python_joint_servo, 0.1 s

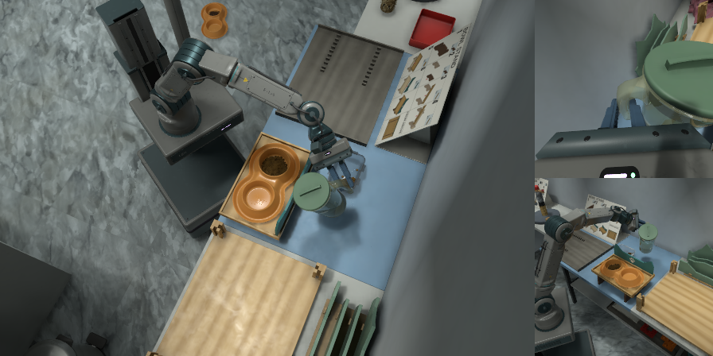R joints -17 24 14 84 -67 35 -73, 724 230 297, 86 -6 -50, -32 -84 -44, 18. Torso joints 392. Base. Camera 1022 -195 1502, -34 20 -92, 57 82 -4
arm.servo_j([-0.300, 0.413, 0.248, 1.465, -1.176, 0.619, -1.268])
arm.gripper.move(0.018)
torso.move(0.392)
base.move(0.000, 0.000, 0.000)

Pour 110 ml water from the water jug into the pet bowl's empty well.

arm.servo_j([-0.352, 0.382, 0.196, 1.519, -1.237, 0.692, -1.073])
arm.gripper.move(0.000)
